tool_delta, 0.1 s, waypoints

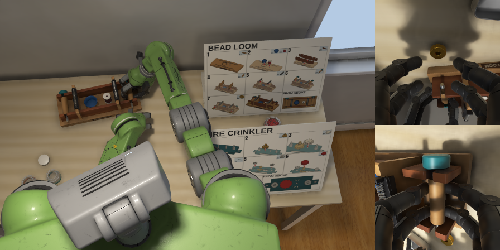R -212 1422 699, -48 87 -11, 84 50 20, 15, tips 18 -16 146, 18 16 145, -18 15 145, -18 -16 146. L -187 1406 580, -3 88 47, -100 0 -7, 39, tips 18 28 147, 18 -28 147, -18 -28 147, -18 28 147. Base. Camera 1469, 0 93 37, 100 0 0

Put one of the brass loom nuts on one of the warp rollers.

R498502504498500500486t500522489i500472486m500472487r500527486 L500499500500500499501t500500500i500500500m500500500r500500500 B499501500
